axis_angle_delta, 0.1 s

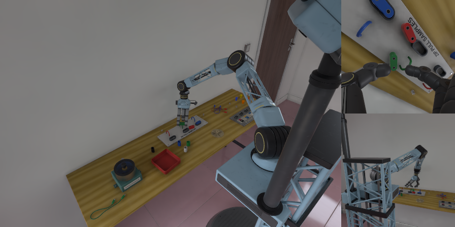R 792 -115 75, -14 15 -98, -65 73 21, 27, tips 0 -27 158, 30 125 157, 0 24 160, -30 122 160. Base. Camera -171 717 1051, 65 -48 -59, -62 -79 -5

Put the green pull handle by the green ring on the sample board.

position: 0.1 0.0 -0.7; rotation: 0.01 0.02 1.00 0.2; gripper: 2.7; thumb: 0.0 0.1 0.0; index: 0.0 -0.1 0.1; middle: 0.0 0.0 0.0; ring: 0.0 0.4 -0.4
base: 0.0 0.0 0.0
